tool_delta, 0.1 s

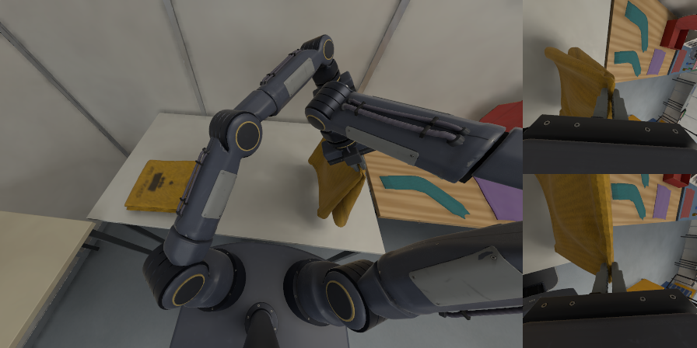R 264 381 282, 61 79 -4, 79 -61 -5, 6. L 280 382 509, 61 79 -4, 79 -61 -5, 7. Base. Head 6 56. Camera 795, 0 83 56, 100 0 0

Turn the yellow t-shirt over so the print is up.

R499499499500500500498 L500499499500500500499 B501467500
